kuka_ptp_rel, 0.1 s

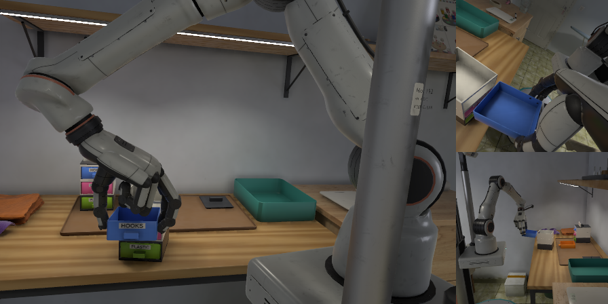R joints -61 29 95 -50 111 137, 352 355 154, 13 -4 -99, -27 -96 0, 90, tips 22 12 177, 34 123 178, 9 123 178, -14 55 84, -31 60 73. Torso joints 507. Base. Camera -335 474 421, 90 -41 -17, -40 -91 7

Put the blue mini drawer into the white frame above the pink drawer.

PTP_REL {A1 0.45, A2 0.04, A3 -0.13, A4 -0.13, A5 -0.13, A6 -0.66}
GRIP(74.9)
